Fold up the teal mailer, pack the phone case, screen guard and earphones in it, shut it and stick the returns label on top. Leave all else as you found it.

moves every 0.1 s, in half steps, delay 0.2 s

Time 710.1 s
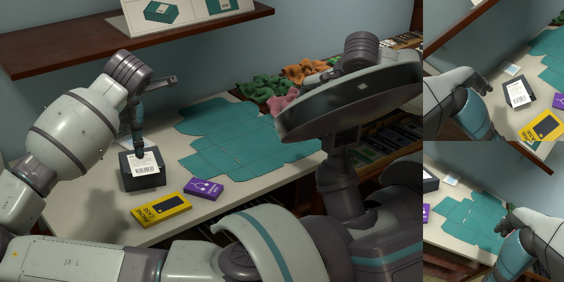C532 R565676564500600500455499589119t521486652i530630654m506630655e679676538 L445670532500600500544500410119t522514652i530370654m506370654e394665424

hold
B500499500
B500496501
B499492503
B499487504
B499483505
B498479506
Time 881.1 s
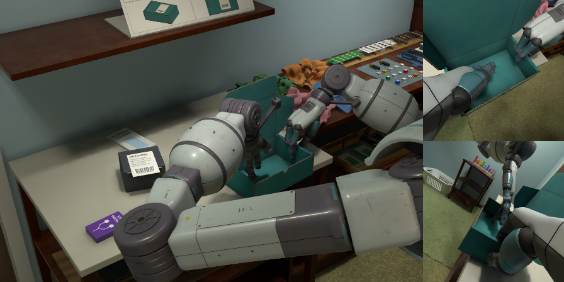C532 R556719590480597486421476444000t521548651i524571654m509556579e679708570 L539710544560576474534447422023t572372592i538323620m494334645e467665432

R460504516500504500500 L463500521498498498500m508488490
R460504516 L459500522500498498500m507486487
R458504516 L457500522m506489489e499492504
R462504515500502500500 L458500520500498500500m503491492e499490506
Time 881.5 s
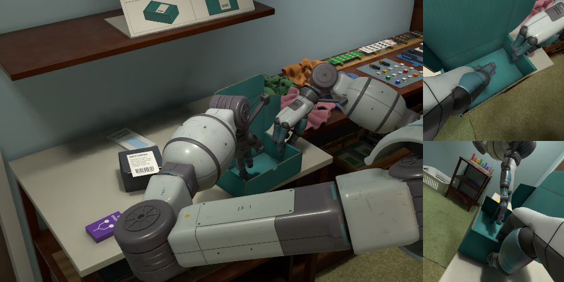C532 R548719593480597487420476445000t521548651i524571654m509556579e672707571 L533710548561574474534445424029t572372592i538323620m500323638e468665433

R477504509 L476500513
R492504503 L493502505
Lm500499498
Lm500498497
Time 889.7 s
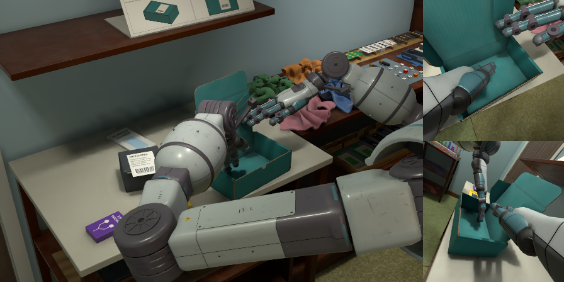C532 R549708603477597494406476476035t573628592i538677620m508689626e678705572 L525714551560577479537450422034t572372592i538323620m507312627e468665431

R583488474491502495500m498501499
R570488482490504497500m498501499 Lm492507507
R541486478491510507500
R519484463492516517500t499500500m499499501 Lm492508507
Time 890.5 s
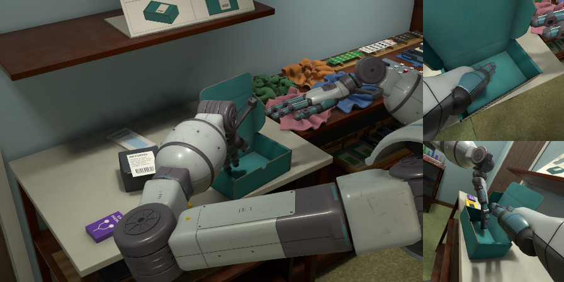C532 R566701590465593490407464492035t573628592i538677620m506690625e700709563 L525714551560577479537450422034t572372592i538323620m506311627e468665431

R456456472508522529500t501500500 Lm493507507
R443450484514522528500t500499500
R432446493518520528500t499500500
R427444496518520528500t499500500 Lm492506506
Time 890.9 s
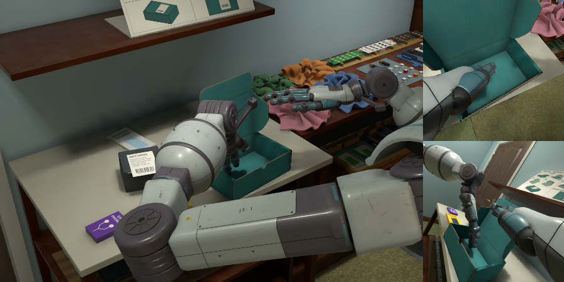C532 R557689582443582502418443506035t573628592i538677619m506690626e699721551 L525714551560577479537450422035t572372592i538323620m506311626e468665431

R425440498518520530500e407552458
R423440500520520530500e396552452
R422440505520522528500
R422438507520522528500
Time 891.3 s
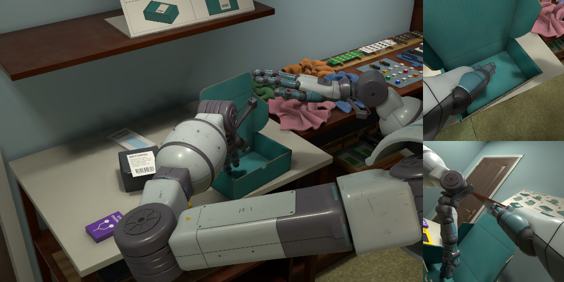C532 R541675582429567522433426509035t572628592i538677619m506690626e680731543 L526714551560577479537450422035t572372592i538323620m506311626e467665431

R420438507520522528500
R424440508518520526500e405512467
R450462505512512516500e450500491 Lm493506506
R480488505
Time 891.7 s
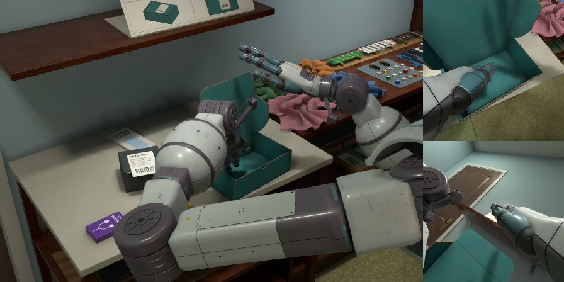C532 R525660584422548540451413508035t572628592i538677619m506690626e657736534 L525714551560577479537450422035t572372592i538323620m506311626e467665431

hold
hold
hold
hold
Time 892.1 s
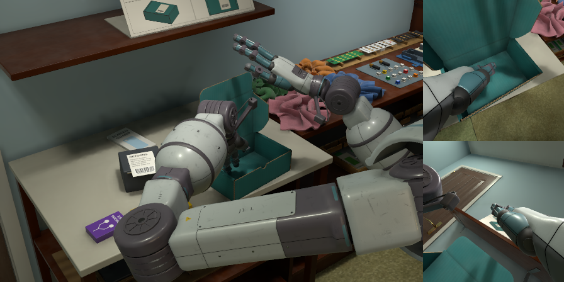C532 R523658584422545543453412506035t572628592i538677619m506690626e655736534 L526714551560577479538450422035t572372592i538323620m506311626e467665431

R497506505 Lm492505506
hold
R497504505
Lm492506506
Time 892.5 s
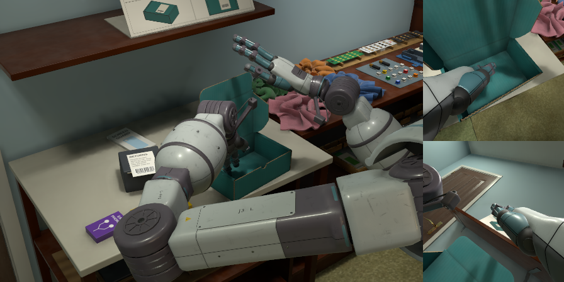C532 R523659584422545543453412506035t572628592i538677619m506690626e655736534 L526714551560577479537449422035t572372592i538323620m506310626e467665431

Lm492507507
hold
Rt504498501i500498502 Lm492507506
Rt523478514i497488513m500492508 Lm492506506
Rt526443537i495472525m500474520 Lm492505505
Rt501408555i493460529m500454526 Lm492505504
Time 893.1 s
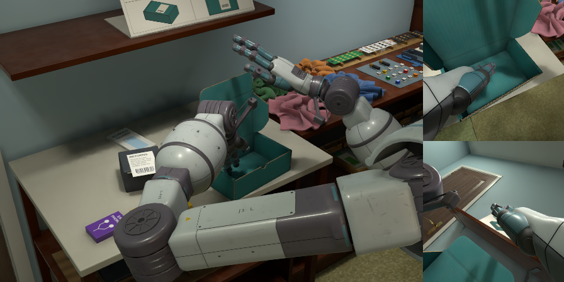C532 R522659584422545543453412506036t574627592i537676621m506690626e655736534 L525714551560577479537450422035t572372592i538323620m506311627e467665431

Rt448389551i495470520m500456520 Lm492504503
Rt431410528i497477511m500470510
Rt446447507m500483502 Lm492505505
Rt475474496m500491500
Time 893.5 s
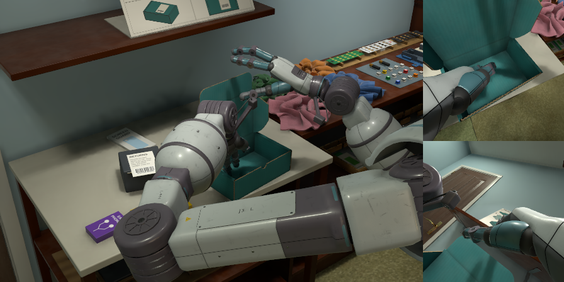C532 R522659584422545543453412506095t568525653i530638650m506642653e655736534 L526714551560577479537449422035t572372592i538323620m506310625e467665431

Rt491489497
R495504507t491498499i500501499m500496500
R489506512498500498500e502492514
R486506516497502496500t495505501i500499500m500496501e499488520
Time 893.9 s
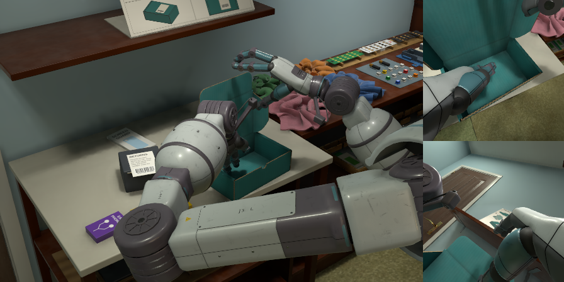C532 R522659584422545543453412506119t528487652i530626655m506630654e655736534 L526714551560577479537449422035t572372592i538323620m506310625e467665431

R486506518497502496500t499506501i500503499m500498500
R484506516496500499500t500515503i500498501m500496501
R484506516496500499500t500503500i500504498m500497500 Lm492505506
R486506516497500496500t500502499i500502498m500495500
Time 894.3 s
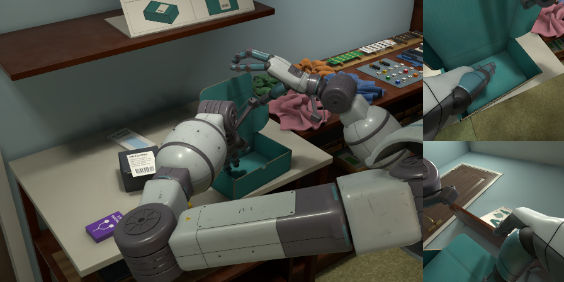C532 R520659587423547543451413508111t522492653i530621656m506626654e654734537 L526714551560577479537449422035t572372592i538323620m506310625e467665431

R486506518497500496500t500498499i500501499m500496500e497488521
R484506518495502497500t500503500i500497500m500495500e497488521 Lm492504504
R484506516i500495500m500495500
R486506514498500498500t500505500i500496500m500495500 Lm492504503
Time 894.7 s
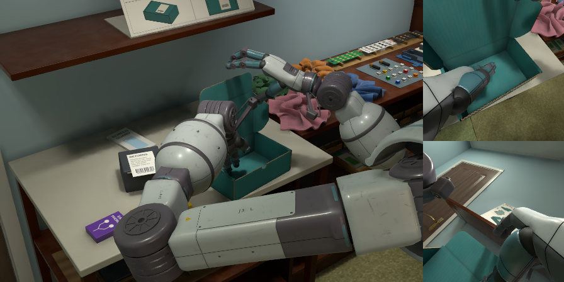C532 R518660589424549542450414509105t522497653i530623655m506622654e653732540 L526714551560577479537449422035t572372592i538323620m506310626e467665431

R486506516497500496500i500497500m500495500
R486506518495500497500t500503500i500496500m500495500 Lm491505504
R484506518t500503500m500495500
R484508518497502496500t500504500i500497500m500495500 Lm492505505
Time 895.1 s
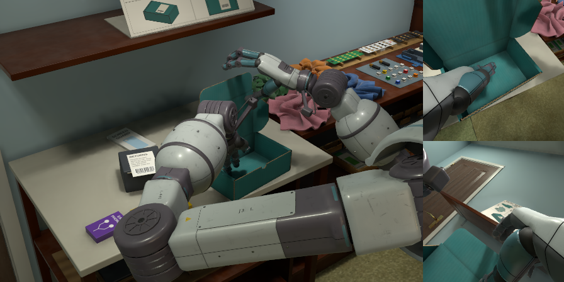C532 R515661592425551542449415512095t522501654i530618655m506616655e652730543 L526714551560577479537449422035t572372592i538323620m506310625e467665431

R484506516497502496500i500496500m500496500 Lm492506506
R486506516495500497500t500504500m500495500
R486506516t500504500i500497500e498488516
R486506518498502498500i500495500m500495500e500486518
